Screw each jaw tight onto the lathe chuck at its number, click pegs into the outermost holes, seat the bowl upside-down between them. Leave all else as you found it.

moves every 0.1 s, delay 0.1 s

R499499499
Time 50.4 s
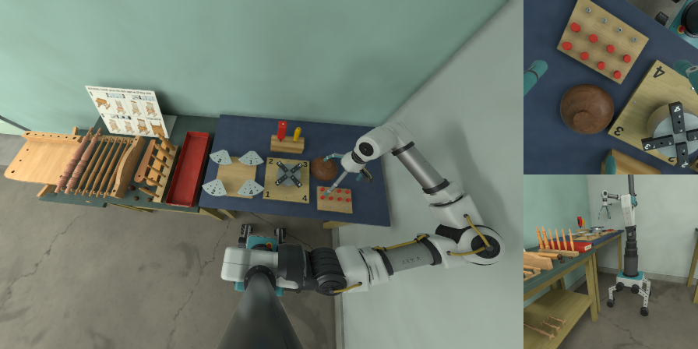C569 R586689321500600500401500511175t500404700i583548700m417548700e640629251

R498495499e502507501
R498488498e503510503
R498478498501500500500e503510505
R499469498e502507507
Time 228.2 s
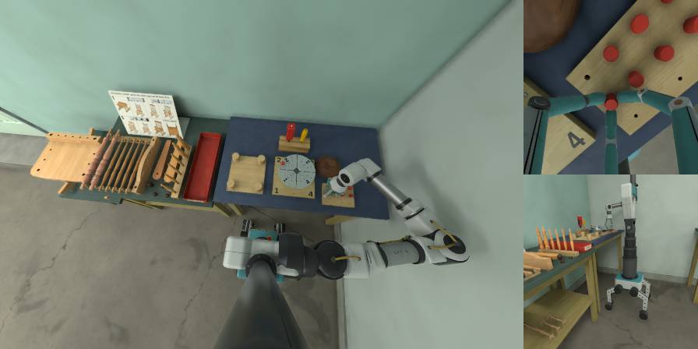C569 R595746318500600500516500401016t500486699i513508699m488507700e646656247

Rt500505498i494497498m508495497
Rt500515494i483490492m521488491
Rt500520492i478487489m526485488
R499497499
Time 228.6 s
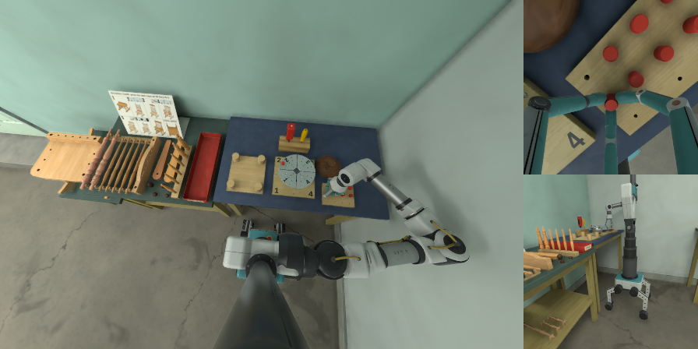C569 R595746318500600500516500401012t500488698i512507699m489506699e646656247

R499494499t500517494i478488490m524486489
R499490499
R498486500
R497480500
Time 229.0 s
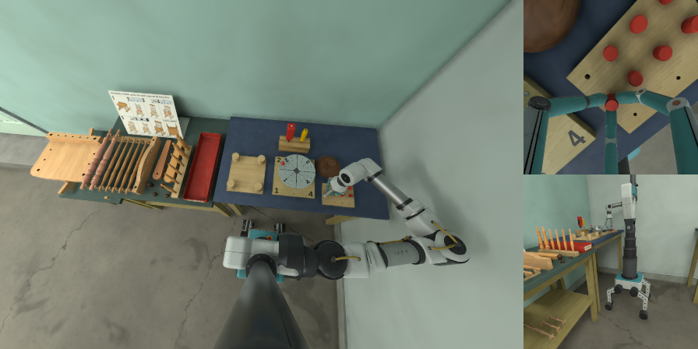C569 R595745318500600500516500401012t500489698i512507699m489507699e646656247

R493472501
R482462505
R468455509
R451453515e494489545
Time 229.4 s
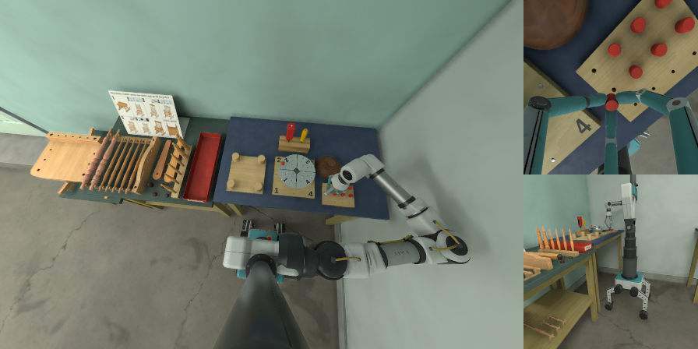C569 R592736319500600500515500401012t500489698i512507699m489507699e645655247

R437454519e489485560
R428459522e481481573
R422464523
R419471524
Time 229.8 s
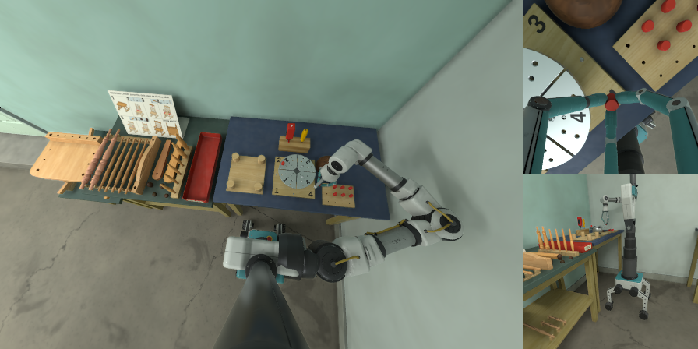C569 R574722324500600500516500401012t500489698i512507699m489507699e642650264

R417477524
R416485525e452485577
R418492524
R426501521
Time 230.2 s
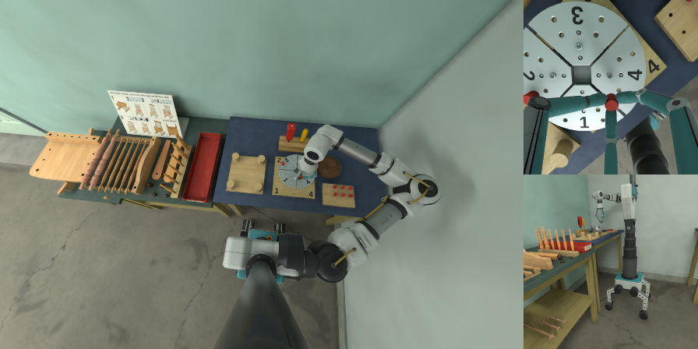C569 R548715332500600499516499401012t500489698i512507699m489507699e630645291

R438509517
R458515511
R476516506t500516495i477488490
R490512502
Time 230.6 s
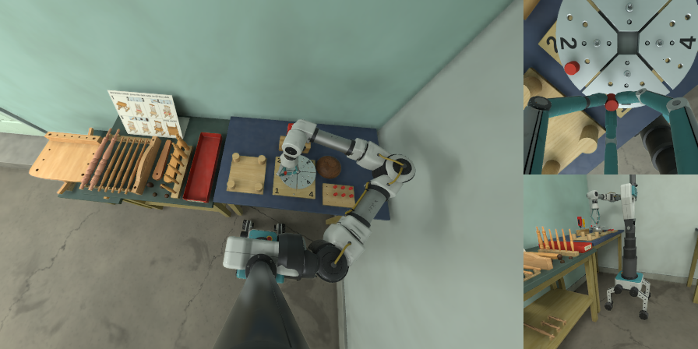C569 R531718337501600499516499401012t500489698i511507699m489507699e615644309

hold
hold
hold
hold
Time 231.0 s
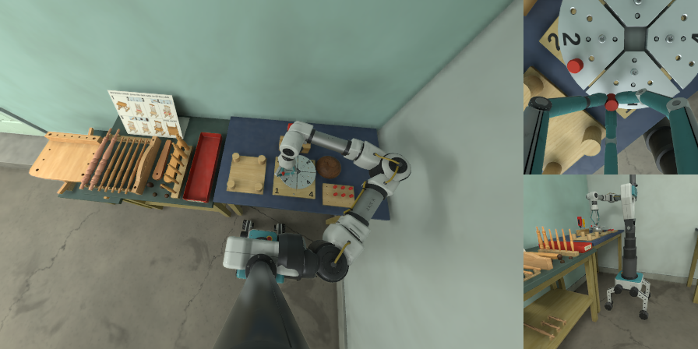C569 R529720338500600500516500401012t500489698i511507699m489507699e613645310

R498501499
R498504499
R498506499
R498506499
R498506499
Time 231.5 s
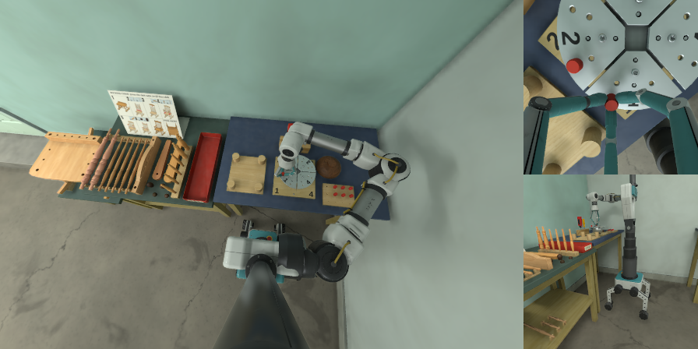C569 R529722338500600500516500401012t500489698i511507699m489507699e613646311

R498507499
R499508499
R499510499t500519493i473486487m528485487
R499511499t500521492i470485485m531483485
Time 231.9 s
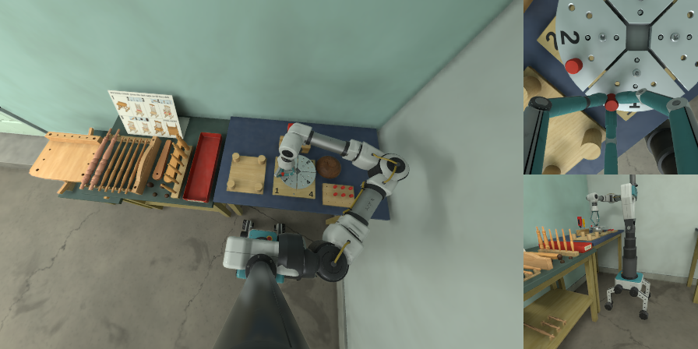C569 R529723338500600500516500401012t500489698i511507698m489507699e613647311

R499512499t500524490i467483483m534481482
R499510499
hold
Rt500525489i469482484m532481483
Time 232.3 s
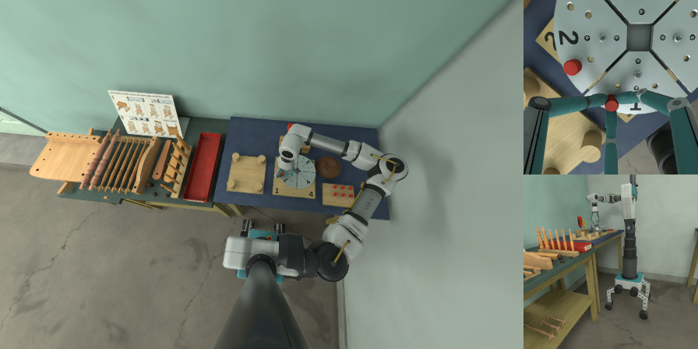C569 R529725339500600500516500401011t500489698i511507698m490506698e613648312

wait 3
R499504498t500513496i484491494m517490493
R499501498t500501500i500500501m500500501
R499500498t500499500i501500500m499500500
R499498498t500499500i501501500m499501500
R499492498t500499499i501501499m499501499
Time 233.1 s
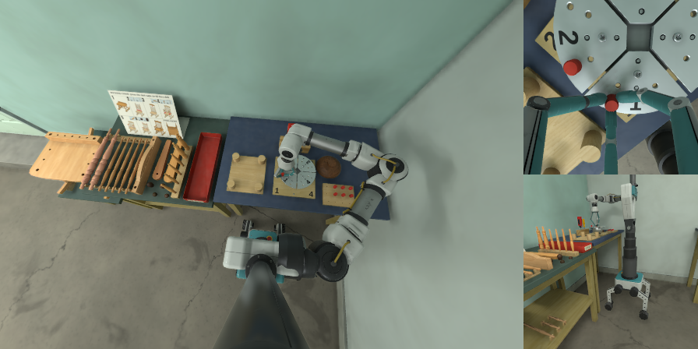C569 R529725338500600500516500401015t500487698i513507699m488507699e613648311

R500484498t500498500i502501500m498501500
R505478498t500491500i507504500m492505500e506488493
R513476497t500489501i507504501m492504501
R529479495t500492501m493503501
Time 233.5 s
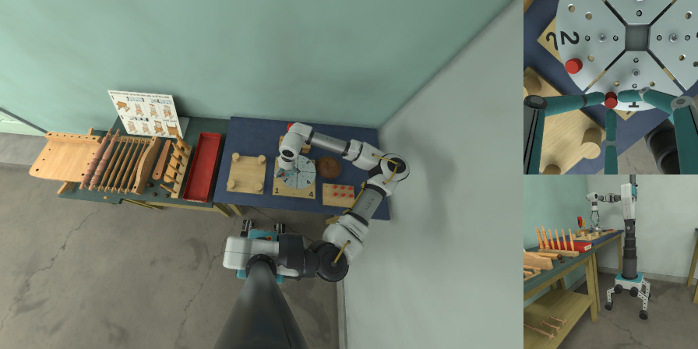C569 R529722338500600500516500401022t500483698i516509698m485509699e613646310

R545484492
R561491490i501501501m499501500
R572498488
R577505488e549511432
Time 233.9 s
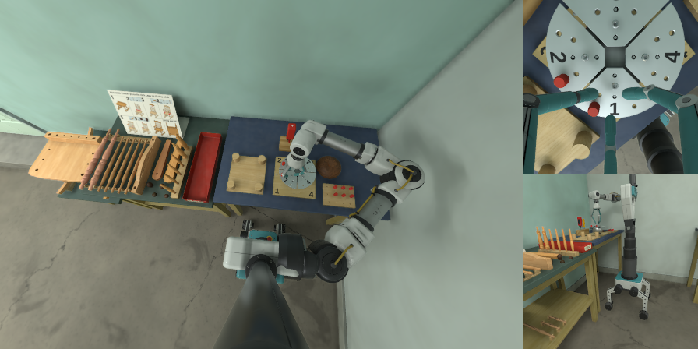C569 R541716336500600500516500401037t500475699i521512699m479512699e623644301

R579510488e543511430
R579513488t500500501e539511427
R578516487
R577520487
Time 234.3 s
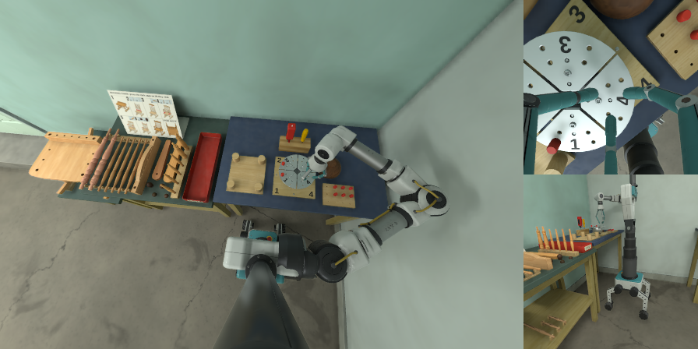C569 R566718333499600500516500401037t500475699i522513700m479513699e637647280

R575524487
R573528488
R568532489
R557534490
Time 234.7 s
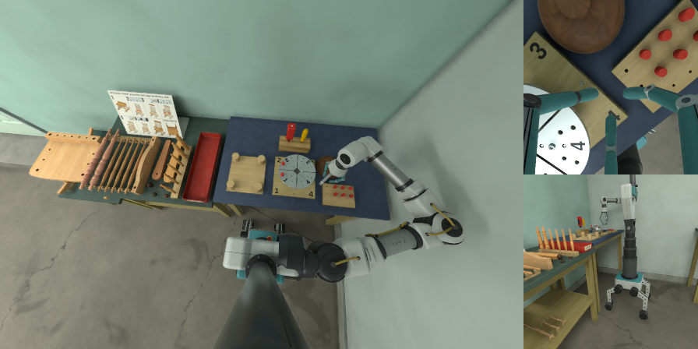C569 R590725330499600500516500401037t500475700i522513700m479513699e644652259

R544534493
R528529495
R515522497
R505513498
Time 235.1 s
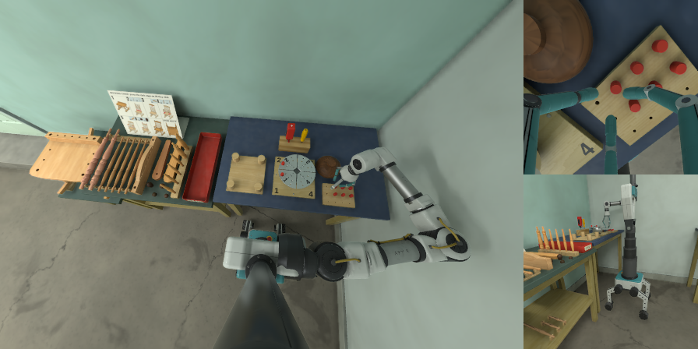C569 R605736327500600500516500401037t500475700i522513700m479513699e645655249

hold
hold
hold
hold
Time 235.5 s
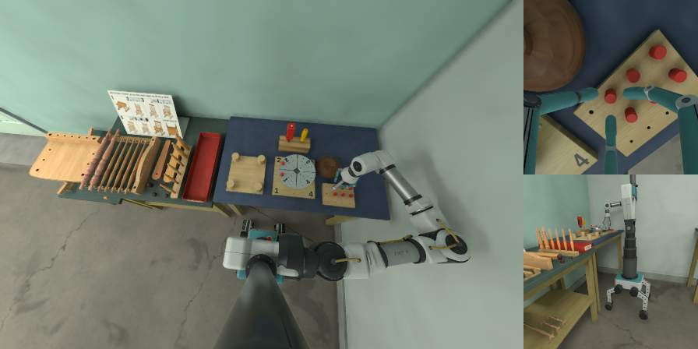C569 R607740327500600500516500401037t500475700i522513700m479513699e645655248

R499505499t500506500i495497500m504498500
R499512500
R499515499t500506500i495497500m504498501
R499513499t500506500i495497500m504497501
R499508499t500506500i495497500m504497500
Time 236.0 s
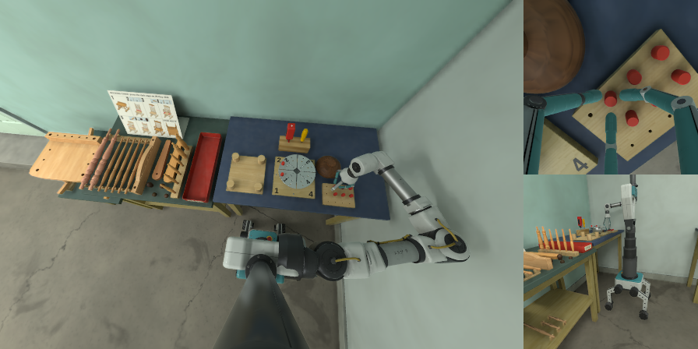C569 R607743327500600500516500401027t500481700i517510700m482511700e645656248

Rt500506500i495497500m505496500
Rt500506500i495497500m506497500
Rt500501500i499500500m505497500
Rt500507498i492495497m508496497
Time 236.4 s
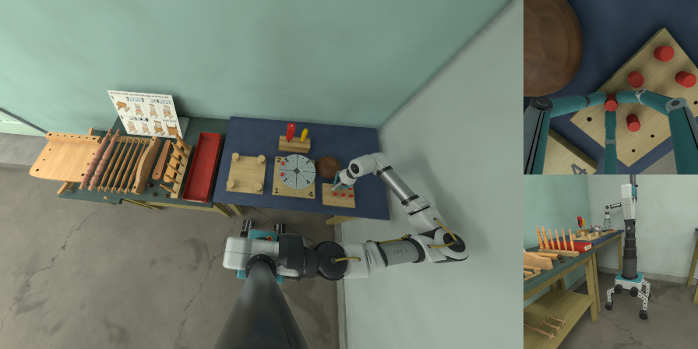C569 R607745327500600500516500401015t500487700i512507700m487507700e645656249

Rt500517493i479488490m520488490
Rt500521491i474485488m525486488
hold
R499496499
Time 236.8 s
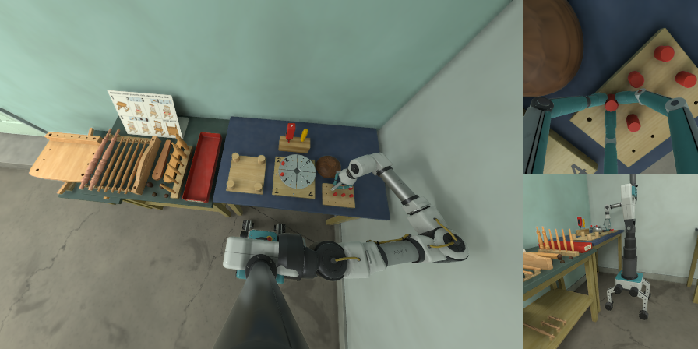C569 R607745327500600500516500401012t500489699i511506699m489507700e645656248

R499493499m524486488
R499490499t500518493
R498486500
R496480501
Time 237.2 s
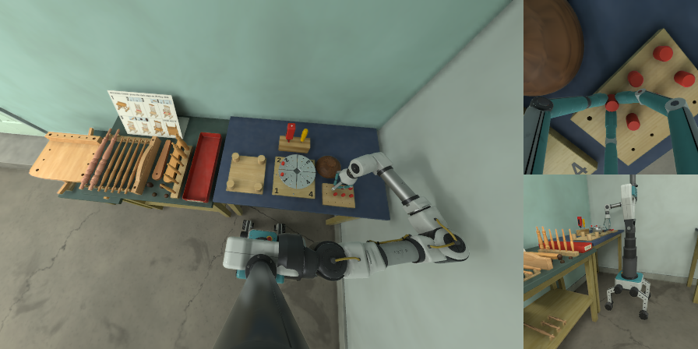C569 R607744327500600500516500401012t500489699i511506699m489507700e645656248

R491473504
R478465511e499490516
R464458520e495489532
R449456529e491486549
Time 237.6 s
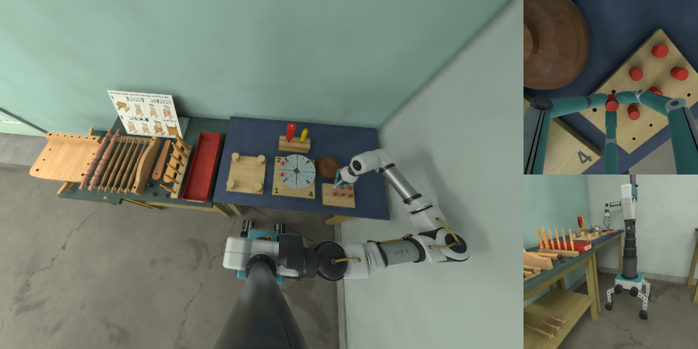C569 R605737329500600500515500401012t500489699i511507699m489507699e645655250

R438458536e486486561
R431462540
R427467542
R425471544
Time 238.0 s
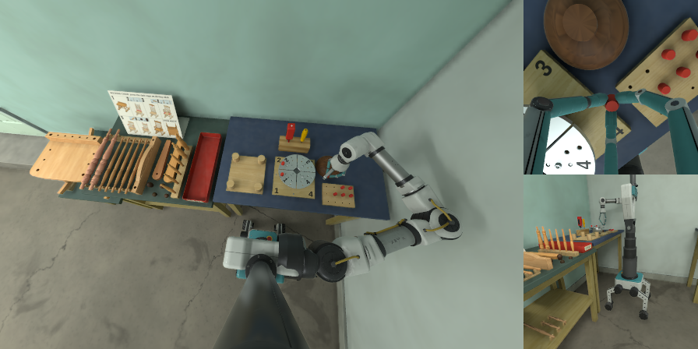C569 R588725339500600500516500401012t500489699i511507699m489507699e641650268

R423476544
R422481544e455486570
R424487543
R431497539
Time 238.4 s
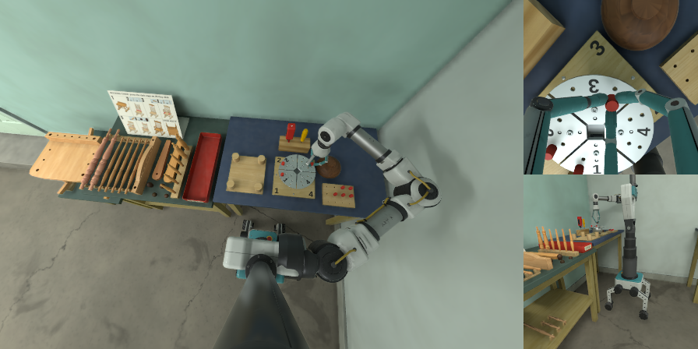C569 R565717353500600499516499401012t500489699i511506699m489507699e629646292

R442505532
R459512522
R476514512
R489511505i474486488m524485488
